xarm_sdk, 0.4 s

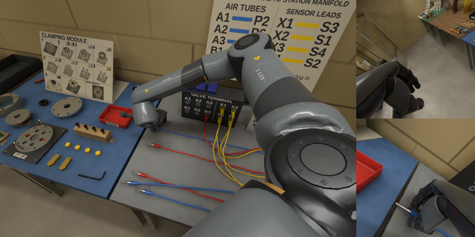R 573 -241 16, 7 4 -100, 57 -82 1, 21, tips 17 28 124, 25 66 125, 6 65 124, -13 41 67. L 245 524 510, 0 1 -100, -68 -73 -1, 22, tips 16 -28 124, 25 -66 124, 6 -66 124, -13 -40 66. Base. Head -35 48. Camera 114 -45 613, 55 -38 -74, -57 -82 0
right.set_servo_cartesian([573.2, -241.5, 16.1, 179.6, -4.8, 35.1])
right.set_gripper_position(189)
right.move_thumb(16.7, 27.7, 123.5)
right.move_index(25.2, 66.0, 124.8)
right.move_middle(5.6, 65.1, 123.8)
right.move_ring(-13.1, 40.5, 66.8)
left.set_servo_cartesian([245.4, 523.7, 509.9, -179.3, 0.3, -43.2])
left.set_gripper_position(194)
left.move_thumb(16.3, -27.7, 123.6)
left.move_index(25.3, -66.1, 124.4)
left.move_middle(5.6, -66.2, 124.5)
left.move_ring(-13.1, -40.2, 66.3)
base.move(0.0, 0.0, 0.0)
head.move(-34.9, 48.1)

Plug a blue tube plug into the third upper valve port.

right.set_servo_cartesian([573.2, -241.3, 12.0, 179.6, -4.8, 35.1])
right.set_gripper_position(122)
right.move_thumb(16.7, 32.6, 123.5)
right.move_index(24.2, 60.0, 124.8)
right.move_middle(5.6, 61.1, 124.9)
right.move_ring(-13.2, 40.5, 66.9)
left.set_servo_cartesian([246.3, 523.7, 509.9, -179.3, 0.3, -43.2])
left.set_gripper_position(196)
left.move_thumb(16.4, -27.5, 123.6)
left.move_index(24.8, -66.3, 124.5)
left.move_middle(5.6, -65.9, 124.6)
left.move_ring(-13.1, -39.9, 65.5)
